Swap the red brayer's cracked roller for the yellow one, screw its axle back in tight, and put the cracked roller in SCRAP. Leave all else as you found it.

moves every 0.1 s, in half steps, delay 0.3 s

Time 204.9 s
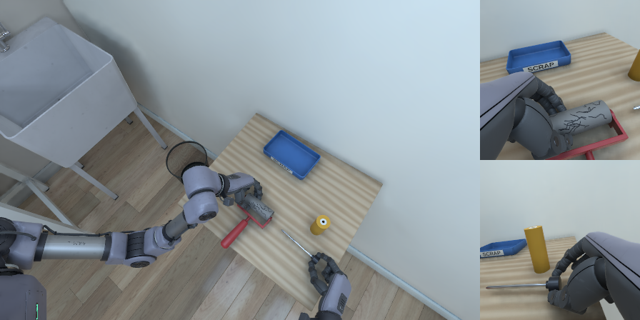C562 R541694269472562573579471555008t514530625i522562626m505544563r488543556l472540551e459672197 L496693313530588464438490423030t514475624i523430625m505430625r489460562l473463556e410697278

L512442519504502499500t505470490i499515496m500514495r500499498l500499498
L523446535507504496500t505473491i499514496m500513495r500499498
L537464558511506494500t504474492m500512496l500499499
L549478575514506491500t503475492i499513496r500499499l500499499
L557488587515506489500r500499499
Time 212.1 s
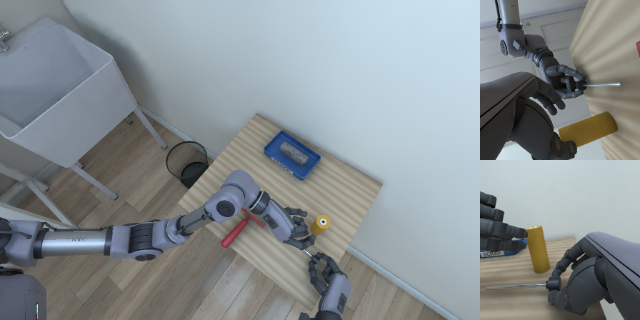C562 R541694269472562573579471555008t514530624i522562626m505544563r488543556l472540551e459672197 L533677290589544513486500599050t515485624i523420625m505420625r489460566l473462559e420683281

L533512506
L525510505
L518508503t500498500i500502500m500501500
L509504501t500494500i500505500m500505500
L504502501t500491500i499508500m500508500
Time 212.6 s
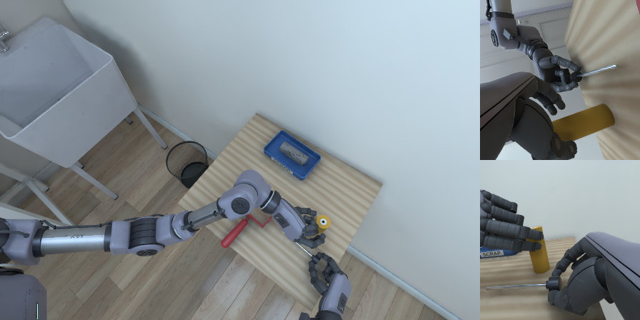C562 R541694269472562573579471555008t514530624i522562626m505544563r488543556l472540551e459672197 L541680292589544513486500599050t515485624i523420625m505420625r489460566l473462559e423675284

Lt500489500i499510500m500510500
Lt501500500i500501500m500501500
Lt501493498i500502499m500502499r500500499l500500499
Lt502476493i499509497m500509496r500500497l500500498
Lt504463485i499518495m500517493
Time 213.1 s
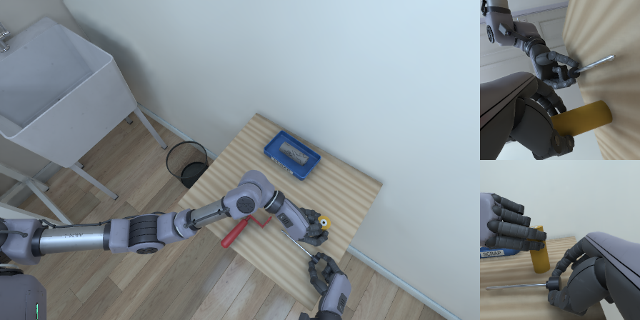C562 R541694269472562573579471555008t514530624i522562626m505544563r488543556l472540551e459672197 L543681292589544513486500599033t514477624i523429625m505428625r489460566l473462559e424673285

Lt504464485i499519495m500518493r500500497l500500498
Lt505463484i498522494m500521492r500500497l500500498
Lm500522492l500500498
L500498500r500500497l500500498
L500490500499500503500i498520494m500520493l500500498
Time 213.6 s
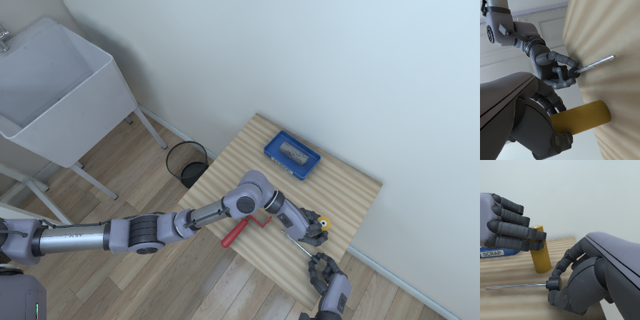C562 R541694269472562573579471555008t514530624i522562626m505544563r488543556l472540551e459672197 L543681292589544513486500599030t515473623i523429625m505428624r489459562l473462556e424673285

L500478500497498503500t505466486i499518494m500518493r500499497l500499498
L495462504489490512500t504469488i499516495m500516494l500499498
L486454509480482523500t504471490i499515496m500515495r500499498l500499498
L471456515467472536500t503473490i499514496m500514495r500499498l500499498
L460468521458464547500t503473491
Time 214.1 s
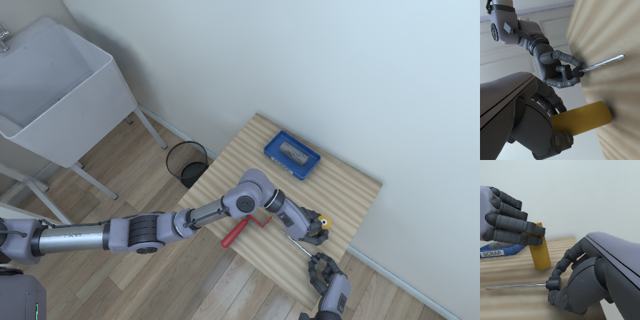C562 R541694269472562573579471555008t514530624i522562626m505544563r488543556l472540551e459672197 L542678292588546513484502599030t515474624i523430625m505429625r488459558l473461553e424672285

L455476525453456550500t503474491r500499499l500499499
L455482529453452550500
L455488529452448547500t503473491
L456494526453442542500
L455504525454438542500t504472490
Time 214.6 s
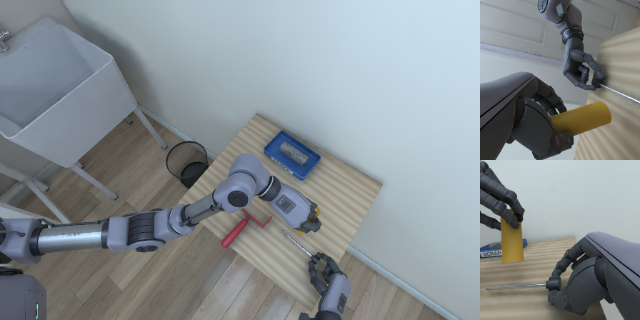C562 R541694269472562573579471555008t514530624i522562626m505544563r488543556l472540551e459672197 L532670297559579514451522584030t515475624i523430625m505429625r488457556l472460551e426668285

L456506526456436539500
L457506528455436537500
L457508528455434537500t503471490i499515496m500515495
L455512529458432534500
L455518529460428532500
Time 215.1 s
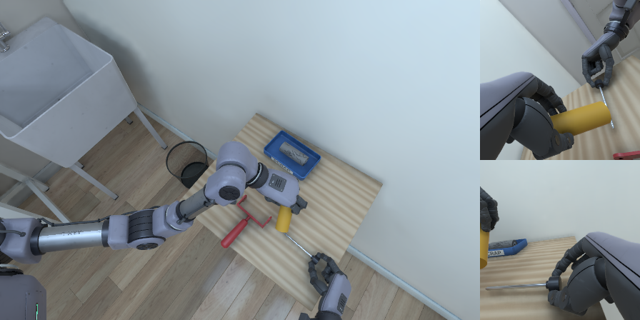C562 R541694269472562573579471555008t514530624i522562626m505544563r488543556l472540551e459672197 L518671305517598494406518528030t515475624i523430625m505429625r488457556l472460551e425669288

L454524527460424527500
R499500503 L454528527463424522500
R489500512501498502500 L453528525466424519500
R479500521 L455528525468428518500
R475500527501498502500 L466522519477444514500
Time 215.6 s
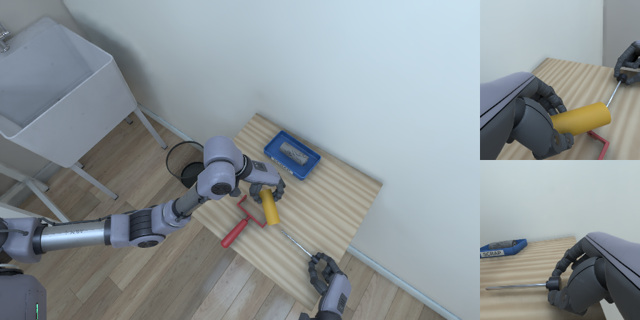C562 R541694269472562573579471555008t514530624i522562626m505544563r488543556l472540551e459672197 L506675310505594466406493467030t515475624i523430625m505429625r488457556l472460551e423674289

R476502524503496501500 L476514512484464509500
R486500515 L489506504492482507500
hold
hold
hold
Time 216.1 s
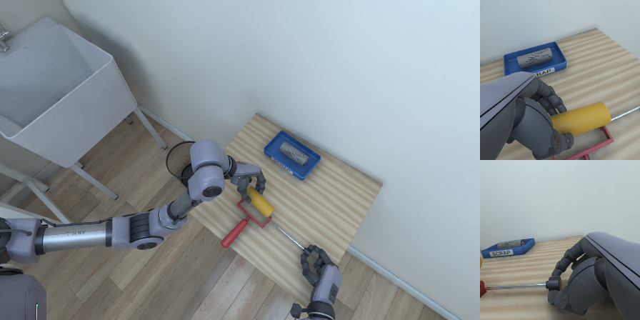C562 R536694275469561573578472556008t514530624i522562626m505544563r488543556l472540551e456676200 L497681315515586451435471430030t515475624i523430625m505429625r488457556l472460551e418683289

hold
hold
R501500502 L497506499503498497500
L495514497505496494500
R498500501500502500500 L494518495
R496500501 L496518495
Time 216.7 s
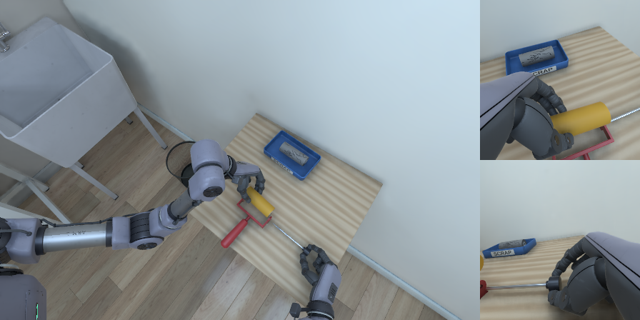C562 R536694275469561573577472556008t514530624i522562626m505544563r488543556l472540551e456676200 L497681315515586451436471429030t515475624i523430625m505429625r488457556l472460551e419683289

R497498503501502502500 L501514496
R497498503 L503512495
R499500503 L500514494497500497500
R499502503 L494522495494500494500
R497500503t504512497 L492528500493500492500
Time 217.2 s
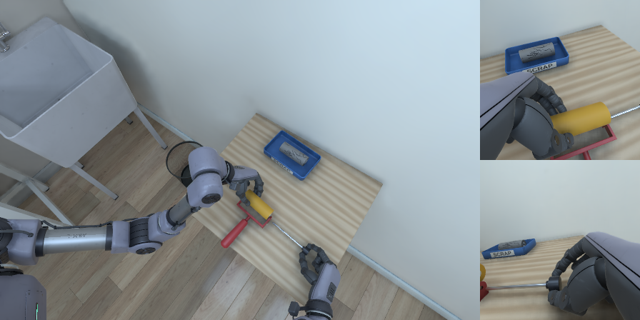C562 R535694275470561574578472555008t514530624i522562626m505544563r488543556l472540551e455677200 L496685314518586453436473427030t515475624i523430625m505429625r488457556l472460551e416687286

R497500503500502500500 L492528500491500490500
R496500501 L496522501
L498514501
L500504500
hold
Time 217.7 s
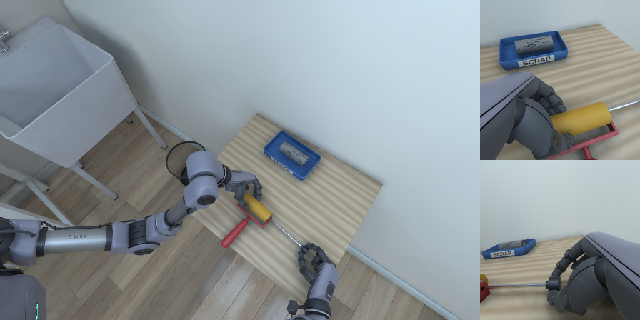C562 R535694276470561574579472555008t515530624i522562626m505544563r488543556l472540551e454679201 L495691313523582448435473429030t515475624i523430625m505429625r488457556l472460551e412693286

R501500502
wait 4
R500498500
hold
Rt502513497
hold
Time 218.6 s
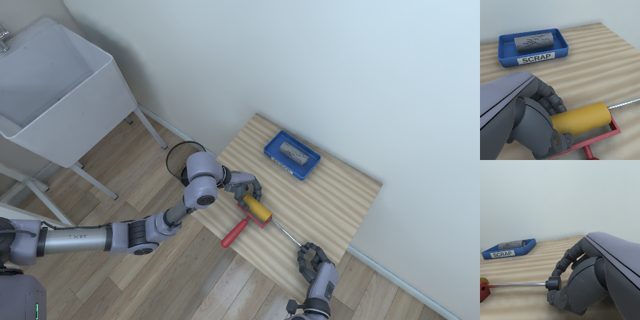C562 R535694276470561574579472555008t515530624i522562626m505544563r488543556l472540551e454679201 L495692313523582448435473429030t515475624i523430625m505429625r488457556l472460551e411694287

hold
hold
R500500500499498498500
R496502501499496498500
R495500504
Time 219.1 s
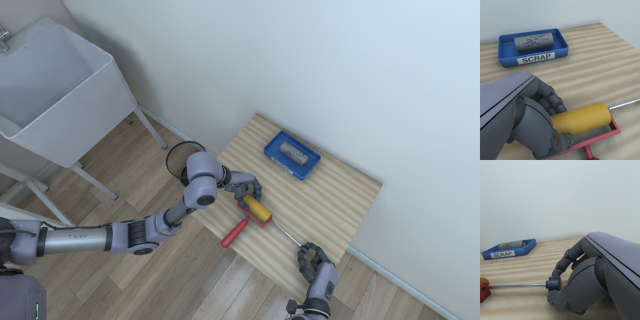C562 R535694276470561574579472555008t515530625i522562626m505544563r488543556l472540551e454679201 L495692313523582448435473429030t515475624i523430625m505429625r488457556l472460551e411694287

R494500506
R494500506
R494500506
R494500506
R494500506
